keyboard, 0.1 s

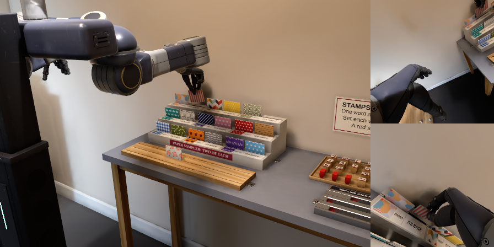R 24 387 1522, 22 97 5, 59 -18 79, 0, tips 15 40 124, 24 54 126, 7 55 125, -10 41 61, -21 40 55. L -537 269 1431, 0 100 0, -48 0 -88, 96, tips 15 12 123, 21 -106 124, 4 -106 125, -13 -107 122, -28 -104 102. Base. Camera 589, -2 33 94, 100 5 0

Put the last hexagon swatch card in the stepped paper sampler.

-
